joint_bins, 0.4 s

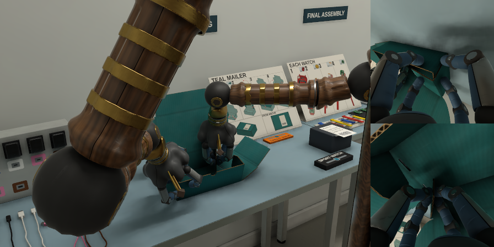R joints 36 28 -86 86 7 -85 35, 649 -87 44, 30 -18 -94, 93 28 25, 1, tips 0 -9 177, 11 3 178, 0 11 178, -10 -1 176. L joints 92 36 -127 104 45 -44 -26, 549 116 66, 38 -53 -76, -45 61 -65, 59, tips 0 38 177, 38 0 177, 1 -40 177, -41 1 177. Torso joints 574. Base. Camera -293 558 590, 82 -46 -34, -50 -87 -4

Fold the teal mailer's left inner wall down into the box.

128 128 128 128 128 128 128 0 128 128 128 128 128 128 128 128 128 128 128 128 122 131 132 120 146 140 141 73 128 128 128 128 128 128 128 128 128 128 128 128 127 128 128 128
